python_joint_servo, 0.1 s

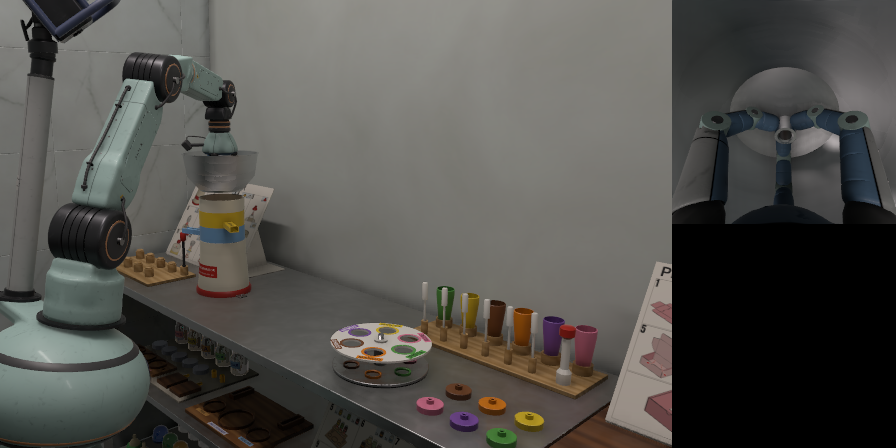R joints -33 20 73 -6 78 -2, 452 275 299, 0 0 -100, 82 57 0, 16, tips 0 -14 132, 14 8 132, -15 8 132. Torso joints 214. Base. Camera -550 -1231 567, 68 71 -20, 72 -69 1
arm.servo_j([-0.568, 0.354, 1.281, -0.100, 1.359, -0.030])
arm.gripper.move(0.016)
arm.move_thumb(0.000, -0.014, 0.132)
arm.move_index(0.014, 0.008, 0.132)
arm.move_middle(-0.015, 0.008, 0.132)
torso.move(0.214)
base.move(0.000, 0.000, 0.000)

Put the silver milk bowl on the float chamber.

arm.servo_j([-0.565, 0.350, 1.291, -0.094, 1.349, -0.034])
arm.gripper.move(0.001)
arm.move_thumb(0.000, 0.003, 0.117)
arm.move_index(-0.012, -0.005, 0.106)
arm.move_middle(0.012, -0.005, 0.107)
